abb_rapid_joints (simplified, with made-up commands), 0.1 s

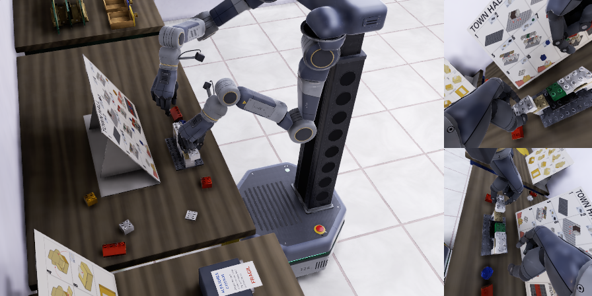R joints 22 52 -65 89 52 -80 -7, 488 -10 132, -7 -11 -99, 53 84 -13, 25, tips 15 19 124, 15 75 126, 6 43 74, -10 40 66, -21 39 60. L joints -18 8 12 113 -8 -84 8, 465 171 98, 1 1 -100, -100 -7 -1, 16, tips 16 -23 124, 15 -64 125, 7 -45 63, -10 -43 56, -22 -42 51. Torso joints 572. Base. Camera 732 1346 1243, -22 -69 -69, -96 29 1
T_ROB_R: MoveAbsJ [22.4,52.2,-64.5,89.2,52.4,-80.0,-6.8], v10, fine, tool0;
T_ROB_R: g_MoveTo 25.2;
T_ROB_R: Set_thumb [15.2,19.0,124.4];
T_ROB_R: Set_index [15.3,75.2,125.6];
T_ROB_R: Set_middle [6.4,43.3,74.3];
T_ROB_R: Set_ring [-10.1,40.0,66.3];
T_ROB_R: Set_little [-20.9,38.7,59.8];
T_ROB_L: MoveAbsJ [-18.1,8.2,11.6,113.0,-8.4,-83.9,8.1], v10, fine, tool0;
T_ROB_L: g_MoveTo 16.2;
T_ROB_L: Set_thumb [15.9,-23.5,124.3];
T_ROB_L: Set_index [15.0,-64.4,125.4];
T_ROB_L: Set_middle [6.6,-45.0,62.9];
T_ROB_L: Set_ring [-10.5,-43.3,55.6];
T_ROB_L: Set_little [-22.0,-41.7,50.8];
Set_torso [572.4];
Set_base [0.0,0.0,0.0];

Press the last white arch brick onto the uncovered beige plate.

T_ROB_R: MoveAbsJ [22.8,54.1,-64.6,85.4,60.8,-82.1,-23.0], v200, fine, tool0;
T_ROB_R: g_MoveTo 24.9;
T_ROB_R: Set_thumb [15.1,19.2,124.5];
T_ROB_R: Set_index [15.2,75.1,125.1];
T_ROB_R: Set_middle [5.6,43.3,74.5];
T_ROB_R: Set_ring [-10.2,40.0,66.7];
T_ROB_R: Set_little [-20.7,38.8,59.1];
T_ROB_L: MoveAbsJ [-20.8,9.6,9.1,110.1,-10.1,-82.9,10.8], v300, fine, tool0;
T_ROB_L: g_MoveTo 1.2;
T_ROB_L: Set_thumb [17.0,-41.4,119.9];
T_ROB_L: Set_index [18.0,-47.1,119.5];
T_ROB_L: Set_middle [6.6,-45.0,62.8];
T_ROB_L: Set_ring [-10.7,-43.6,55.4];
T_ROB_L: Set_little [-21.6,-41.7,50.8];
Set_base [0.0,0.2,0.0];
